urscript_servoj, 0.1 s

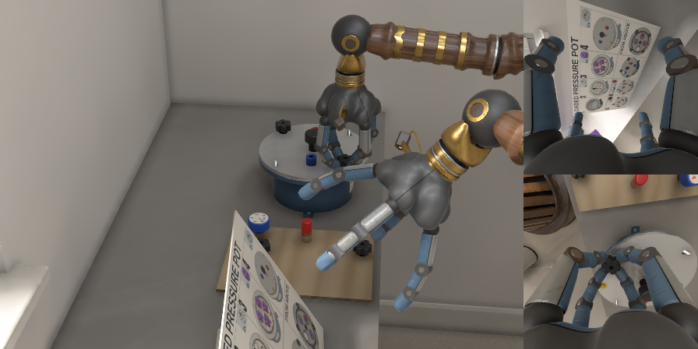R joints 1 -8 15 104 2 -95 51, 459 -369 133, 1 -1 -100, 40 -92 1, 26, tips 0 -21 178, 25 2 178, 0 25 178, -26 2 178. L joints 77 48 -131 126 -2 -70 119, 556 150 291, 64 -9 -76, -54 -76 -36, 195, tips 0 110 179, 110 0 179, 0 -110 179, -110 0 179. Torso joints 630. Base. Camera 810 1204 1078, -9 -85 -52, -99 12 -2
servoj([0.0245, -0.1453, 0.2592, 1.8162, 0.0306, -1.6598, 0.8820]) # right
rq_move(221) # right
set_thumb([0.000, -0.021, 0.178]) # right
set_index([0.025, 0.002, 0.178]) # right
set_middle([0.000, 0.025, 0.178]) # right
set_ring([-0.026, 0.002, 0.178]) # right
servoj([1.3512, 0.8335, -2.2910, 2.2008, -0.0302, -1.2150, 2.0844]) # left
rq_move(0) # left
set_thumb([0.000, 0.110, 0.179]) # left
set_index([0.110, 0.000, 0.179]) # left
set_middle([0.000, -0.110, 0.179]) # left
set_ring([-0.110, 0.000, 0.179]) # left
set_torso([0.630])
set_base([0.000, 0.000, 0.0000])

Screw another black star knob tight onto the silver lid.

servoj([0.0634, -0.1387, 0.2215, 1.8105, 0.0181, -1.6646, 1.2890]) # right
rq_move(240) # right
set_thumb([0.000, -0.010, 0.172]) # right
set_index([0.002, 0.001, 0.166]) # right
set_middle([0.000, 0.006, 0.168]) # right
set_ring([-0.005, 0.003, 0.168]) # right
